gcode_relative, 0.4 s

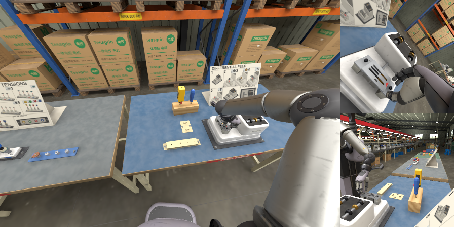R 525 -304 129, 0 0 -100, 20 -98 0, 25, tips 13 21 105, 20 59 106, 6 58 105, -9 34 55. Base. Camera 131 2 653, 67 4 -74, 5 -100 0

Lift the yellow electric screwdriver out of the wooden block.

G91 G1 X-8.7 Y9.8 Z26.7 A0.0 B0.0 C0.0 S23.9
